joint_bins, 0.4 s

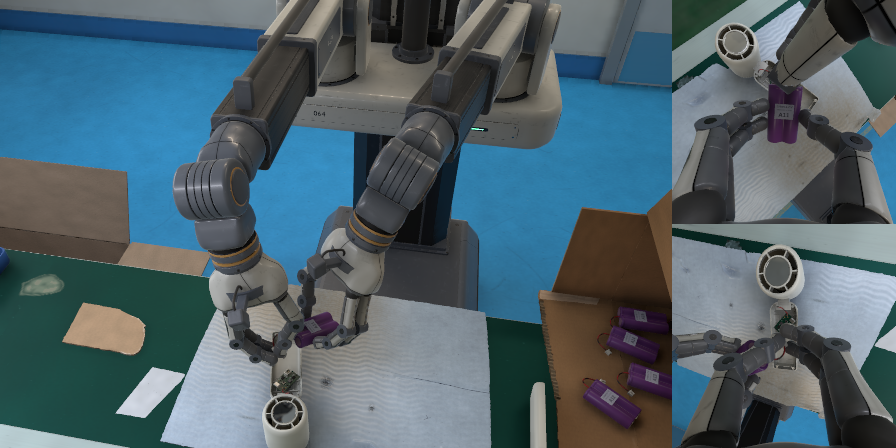R joints 0 96 212 14 -88 76, 713 -108 846, 14 24 -96, 26 -94 -20, 0, tips 0 -7 144, 12 4 145, -12 7 147. L joints -14 95 149 18 -74 61, 669 -60 853, 28 -38 -88, -67 -73 11, 31, tips 0 24 145, 12 -23 146, -12 -25 146. Torso joints 508. Camera 1151 61 1503, -72 -14 -68, -18 98 -1

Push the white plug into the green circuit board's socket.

130 123 131 141 133 82 0 128 128 128 128 128 128 128 128 128 134 127 143 139 111 142 31 128 128 128 128 128 128 128 128 128 128
